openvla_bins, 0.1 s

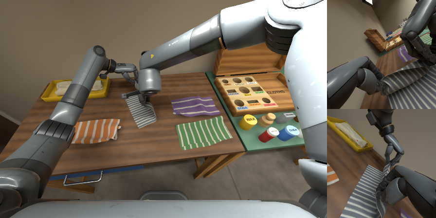R -103 -39 616, -5 62 78, -31 -75 58, 0, tips 16 38 123, 24 50 124, 6 50 123, -13 48 121. L -151 -152 702, 33 56 76, -86 50 0, 0, tips 14 -38 124, 24 -50 125, 6 -49 125, -13 -47 121. Base. Head 0 52. Camera 1415, 0 -62 -79

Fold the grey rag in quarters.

136 124 130 127 125 127 0 128 128 128 128 128 128 128 128 128 128 128 128 135 125 129 126 125 131 0 128 128 128 128 128 128 128 128 128 128 128 128 128 128 128 128 128
